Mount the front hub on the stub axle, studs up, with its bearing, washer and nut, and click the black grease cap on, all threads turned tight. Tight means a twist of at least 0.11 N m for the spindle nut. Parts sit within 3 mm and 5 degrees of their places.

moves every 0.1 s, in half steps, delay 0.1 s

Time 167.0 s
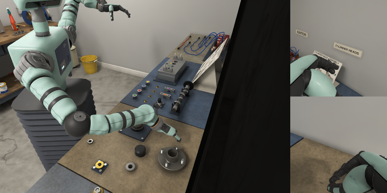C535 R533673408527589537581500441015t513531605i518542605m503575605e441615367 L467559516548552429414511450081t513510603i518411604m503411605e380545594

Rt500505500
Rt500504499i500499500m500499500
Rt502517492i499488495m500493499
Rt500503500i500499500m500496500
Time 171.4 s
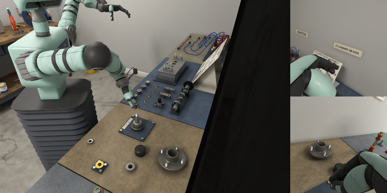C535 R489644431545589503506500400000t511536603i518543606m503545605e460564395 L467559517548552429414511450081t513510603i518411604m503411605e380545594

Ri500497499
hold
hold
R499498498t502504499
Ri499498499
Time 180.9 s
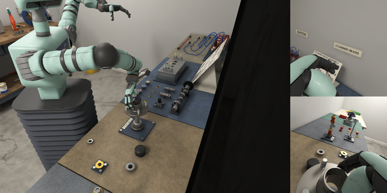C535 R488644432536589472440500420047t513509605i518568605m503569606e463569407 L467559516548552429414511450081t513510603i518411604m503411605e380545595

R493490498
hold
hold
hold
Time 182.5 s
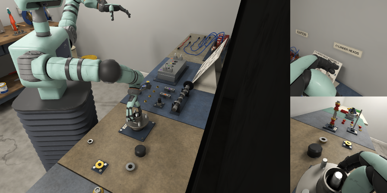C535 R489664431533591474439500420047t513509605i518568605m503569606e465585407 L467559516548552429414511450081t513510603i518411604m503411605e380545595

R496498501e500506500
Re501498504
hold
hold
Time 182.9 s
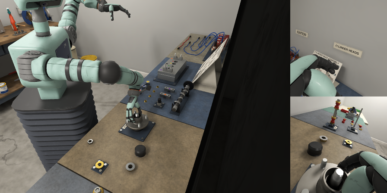C535 R489665431533591474440500420047t513509605i519568605m503569606e465586408 L467559516548552429414511450081t513510603i518411604m503411605e380545595

R499498498t503538489i498475494m501485496
Rt501514499i499491499m501495499
R497494500t500499500i500501500m500501500
Rt500499500m500501500
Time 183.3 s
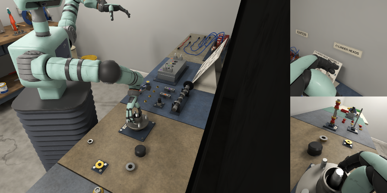C535 R489665431533591474440500420049t513507605i518569605m503570606e465586408 L466559517548552429414511450081t513510603i518411604m503411605e380545595

R499494498t500499500i500502500m500502500
R499490498t500499500i500502500m500502500
R497476500t500496499i500505500m500505500
R496462498t500492499i500510500m500510500
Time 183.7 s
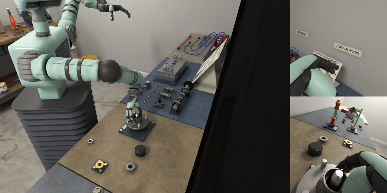C535 R489664431533591474440500420054t513505605i518572605m503572606e465585408 L467559517548552429414511450081t513510603i518411604m503411605e380545594

R496444498501500502500t500489499i500514499m500514499
R497432492501502502500t500493500i499509500m500509500
R497444467505508503500i499503500m500503500
R496462437512514506500i499497500m500498500
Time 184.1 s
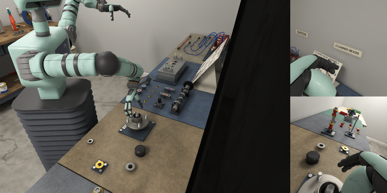C535 R488652430532591475439500421078t513495604i518586605m503585605e464576405 L467559517548552429414511450081t513510603i518411604m503411605e380545594

R493480411516520508500t500501501
R492494397519526511500
R491504392520528512500t500501500
R492512394517526512500
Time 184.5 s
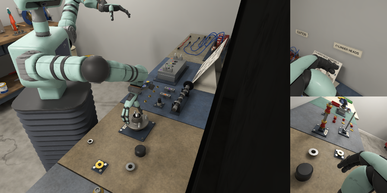C535 R487649411523596483426506433074t513496605i517582605m503583605e459572386 L467559516548552429414511450081t513510603i518411604m503411605e380545594

R493524398514526512500
R493534401514524512500
R492544407514524512500
R493548411512524511500
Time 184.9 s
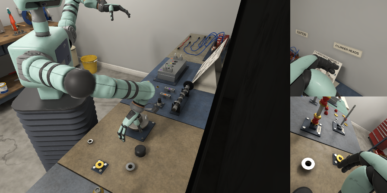C535 R485656388511599492414505449074t513496604i517582605m503583605e450575370 L467559516548552429414511450081t513510603i518411604m503411605e380545595

R494546418510520510500
R494540428509518508500
R494528448505514506500
R495516468504508505500
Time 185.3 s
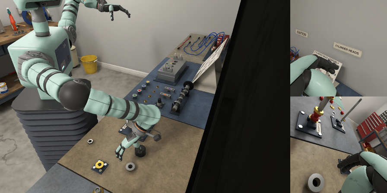C535 R484666371502600499407502464074t513496604i517582605m503583605e446582364 L467559516548552429414511450081t513510603i518411604m503411605e380545594

R496506485
hold
hold
hold
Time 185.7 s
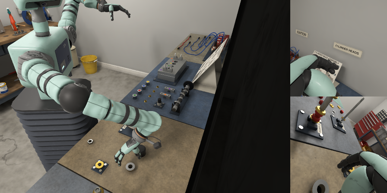C535 R484668368500600500406501466074t513496604i517582605m503583605e446585364 L467559516548552429414511450081t513510603i518411604m503411605e380545594

hold
hold
R501496502
hold
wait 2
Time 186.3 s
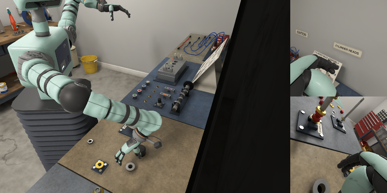C535 R484668369501600500406501466074t513496604i517582605m503583605e446584364 L467559516548552429414511450081t513510603i518411604m503411605e380545594

R497514502t500506500i500494500m500495500
R496530501t500512500i500488500m500489500
R497538500498502501500t500505501i500497501m500499500
R497538500t500521499i500487500m501493499
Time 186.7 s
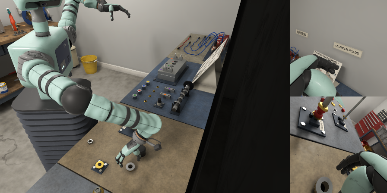C535 R484672369500600500406500466059t513504605i517574605m503576605e447587365 L467559516548552429414511450081t513510603i518411604m503411605e380545594

R496530501t500503500i500496500m500496500
R496520501i500499499m500495500
R497510500i500502499m500497500
Rt500497500i500501500
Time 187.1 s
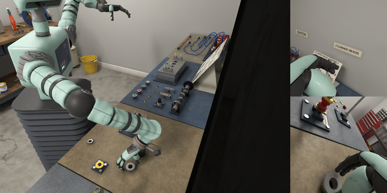C535 R484679369500600500406500467049t513509605i517571605m503572605e448592367 L467559516548552429414511450081t513510603i518411604m503411605e380545594

Rm500499500
hold
Rt500502500i500497500m500497500
Rt500504500i500495500m500495500
Rm500495500
Rt500504500i500495500m500495500
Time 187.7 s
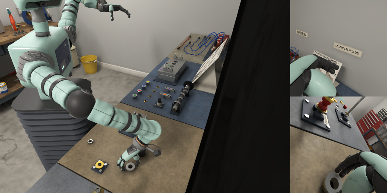C535 R484679369500600500406500467045t513510605i517567605m503567605e448593367 L467559516548552429414511450081t513510603i518411604m503411605e380545594

Rt500504500i500495500m500495500
Rt500504500i500495500m500495500
Rt500504500i500494500m500495500
Rt500499500i500499500m500495500
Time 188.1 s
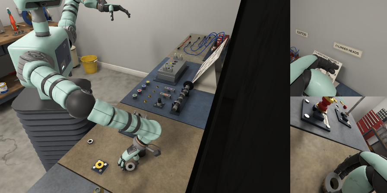C535 R484679369500600500406500467036t513513605i517562606m503562605e448593367 L467559516548552429414511450081t513510603i518411604m503411605e380545594

Rt500502500i500498500m500500499
Rt500507499i500496499m500500499
Rt500511499i500495499
Rt500509498m500498500
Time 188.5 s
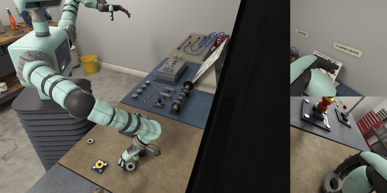C535 R484679369500600500406500467034t513514605i517561606m503561605e448593367 L467559516548552429414511450081t513510603i518411604m503411605e380545594

R498494501t501509499i500494499m500497500
R498480501i500493499
R498462501t501509499
R498448507
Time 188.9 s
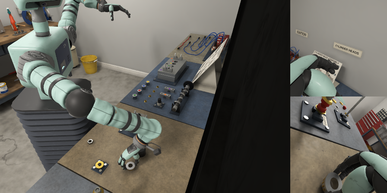C535 R484677369500600500406500467033t513515605i518561606m503560605e448591367 L467559516548552429414511450081t513510603i518411604m503411605e380545594

R498440517500504500500t501510498
R500438541500510500500t501511498i500492498m500497499
R503440564500514500500t501512498m500496499
R505440577501516502500i499491498
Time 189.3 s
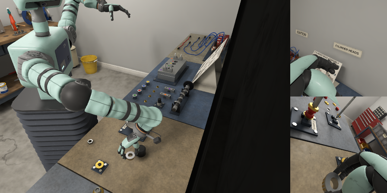C535 R484664375501600499404500471033t513515605i518561606m503560605e447584365 L467559516548552429414512450081t513510603i518411604m503411605e380545594

R506440585501520502500
R505440586500520500500e516490520
R505440586500520500500
R506446587501520502500
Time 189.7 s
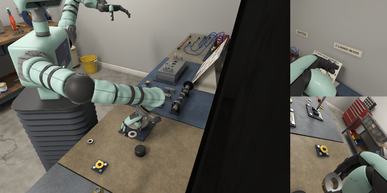C535 R486651394500600499401500485033t513515605i517561605m503560605e450579369 L467559516548552429414511450081t513510603i518411604m503411605e380545594

R505452590501520502500
R505468596500522500500
R506486597502522499500
R507496592502520499500
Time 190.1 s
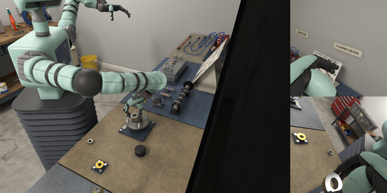C535 R487643414500600499400500501033t513515605i517561605m503560605e455578376 L467559516548552429414511450081t513510603i518411604m503411605e380545594

R504498579500518500500
R502500557502514499500
R500500536503510500500
R498498517
